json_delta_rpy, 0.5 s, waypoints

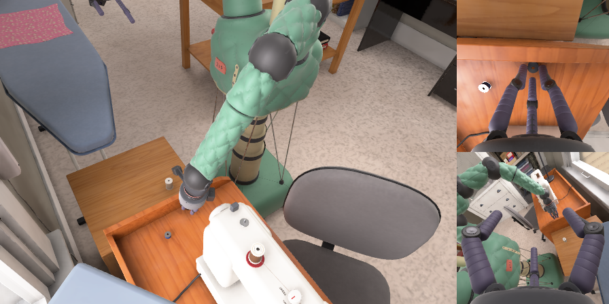R 497 -82 1205, -1 96 -27, 100 1 0, 102. L 519 309 727, 0 -23 -97, -86 -49 11, 24. Camera 771 784 1629, -41 -51 -76, -82 56 7

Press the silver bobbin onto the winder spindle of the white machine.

{"right": {"position": {"x": -0.3, "y": -0.2, "z": 0.1}, "rotation": {"roll": 0.0, "pitch": -0.1, "yaw": 0.0}}, "left": {"position": {"x": -0.5, "y": 6.9, "z": 44.9}, "grip": 0.14}}
